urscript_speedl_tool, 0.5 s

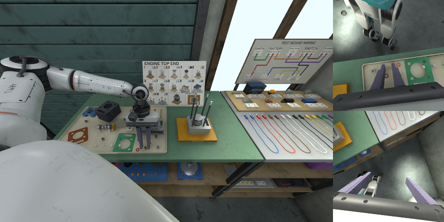R 438 209 25, 0 100 0, 83 0 -56, 128. L -102 474 282, -1 95 -31, -100 -1 0, 23. Base. Head 34 42. Camera 508, 0 67 74, 100 0 0

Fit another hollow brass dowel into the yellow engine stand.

speedl(in_tool([0.000, 0.000, 0.000, 0.00, 0.00, 0.00]), a=5) # right
rq_move(0) # right
speedl(in_tool([-0.003, -0.001, 0.009, 0.00, 0.00, 0.00]), a=5) # left
rq_move(255) # left
set_base([0.000, 0.000, 0.000])
set_head([0.00, 0.00])
